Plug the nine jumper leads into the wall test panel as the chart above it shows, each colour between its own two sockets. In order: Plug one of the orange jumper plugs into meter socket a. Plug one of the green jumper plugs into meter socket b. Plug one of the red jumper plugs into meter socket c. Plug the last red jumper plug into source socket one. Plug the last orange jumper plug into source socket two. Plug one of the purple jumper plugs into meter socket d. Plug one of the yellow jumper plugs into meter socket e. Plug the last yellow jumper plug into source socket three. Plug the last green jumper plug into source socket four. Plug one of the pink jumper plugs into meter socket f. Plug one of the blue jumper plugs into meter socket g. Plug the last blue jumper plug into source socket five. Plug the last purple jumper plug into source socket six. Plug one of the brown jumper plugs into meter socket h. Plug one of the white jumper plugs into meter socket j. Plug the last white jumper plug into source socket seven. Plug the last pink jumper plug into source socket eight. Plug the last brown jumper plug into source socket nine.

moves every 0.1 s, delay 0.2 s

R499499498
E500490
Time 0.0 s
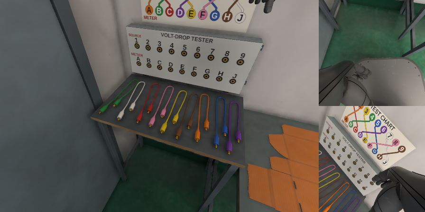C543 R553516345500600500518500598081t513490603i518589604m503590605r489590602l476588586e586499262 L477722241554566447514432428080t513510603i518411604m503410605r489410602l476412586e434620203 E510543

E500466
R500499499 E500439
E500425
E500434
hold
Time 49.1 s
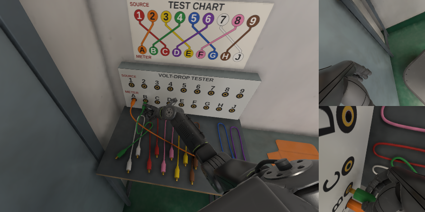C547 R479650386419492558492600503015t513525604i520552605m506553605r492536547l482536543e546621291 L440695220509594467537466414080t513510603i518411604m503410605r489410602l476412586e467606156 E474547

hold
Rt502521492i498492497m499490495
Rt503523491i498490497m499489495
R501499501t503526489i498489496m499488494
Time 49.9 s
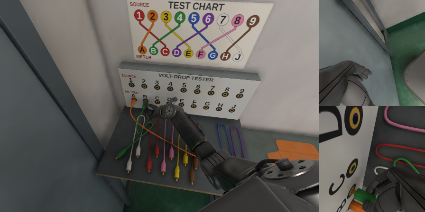C547 R479650387419492558492600503014t512526604i519552604m505553605r492536547l482536543e545620293 L440695220509594467537466414080t513510603i518411604m503410605r489410602l476412586e467606157 E474547

R500499506500507500500m499481490
R501499509
R502499512
R502498514
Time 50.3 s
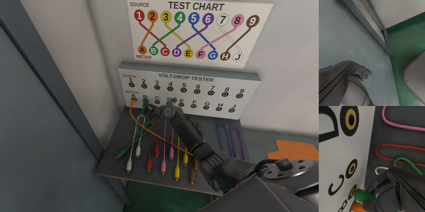C547 R479650389422492563492600503013t512527604i519552605m508552605r492536547l482536543e544621292 L440696220509594467537466414080t513510603i518411604m503410605r489410602l476412586e468606157 E474547

R503497515t506535481i498484493m496482491
R503497517
R503497517t507533483i498485494m498484492
R502498516t509534482m502483492
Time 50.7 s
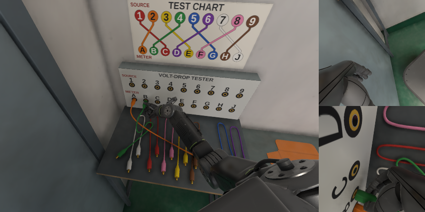C547 R480650391423492563492600502012t508527604i519551604m502553605r492536547l482536543e543620295 L441696221509594467537466414080t513510603i518411604m503410605r489410602l476412586e468606158 E474547

Rt510535480i499484493m502482491
R501498511
R500499506
R499499500
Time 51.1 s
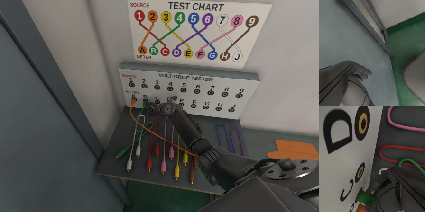C547 R480650393423493563492600502012t506527603i520551604m501553605r492536547l482536543e543619297 L440696221509594467537466414080t513510603i518411604m503410605r489410602l476412586e468606158 E474547

R499499496
R498499493
hold
hold
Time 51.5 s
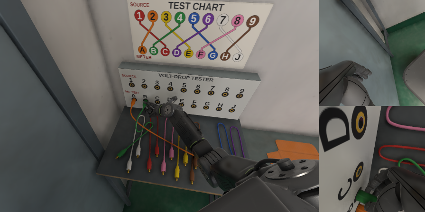C547 R480650391423492563492600502012t509527603i521550604m502552605r492536547l482536543e543620293 L440695220509594467537466414080t513510603i518411604m503410605r489410602l476412586e468606156 E474547

Rt506530486i496488495m502486493r500501499
R500499496t506529486
Rt506532484i496486495m501484492
Rt506535481i497484493m500482491
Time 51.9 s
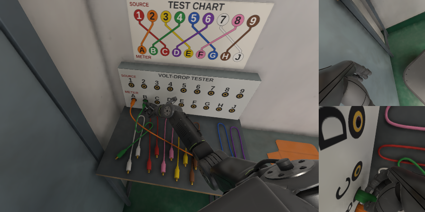C547 R480650390423492564492600503013t510527604i520551604m504553605r492536546l482536543e543620292 L440695220509594466537466414080t513510603i518411604m503410605r489410602l476412586e467606156 E474547

R500499496500500501500t504528487i498487495m500486493
Rt501510497i499496498m500495498
Rt500499500i500501500m499500500
Rt500499500i500501500m500501500
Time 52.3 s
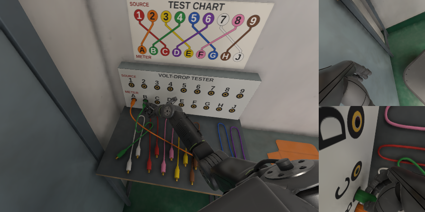C547 R480650389423492564492600503014t510526604i520552604m505553605r492537546l482536543e543620291 L440695220509594466537466414080t513510603i518411604m503410605r489410602l476412586e467606156 E474547

Rt500499500i500502500m500502500
Rt500498500i500502500m500502500
Rt500493500i500506500m500505500r500499501l500499501
Rt501493500i500507500m500506499r500497503l501498502
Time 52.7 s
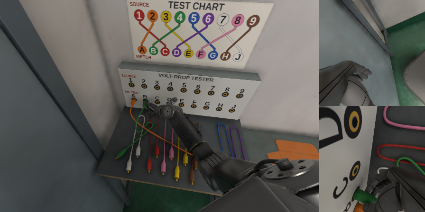C547 R480650389423492564491600503019t510524604i520554605m505556605r492537546l482536543e543621292 L440695220509594467537466414080t513510603i518411604m503410605r489410602l476412586e467606156 E474547

Rt502496500m500503499r500499504l501497504
Ri499501500m500501500r499500505l500499504
R501499499r500499505
R507499496i500499501r500499504l500499502
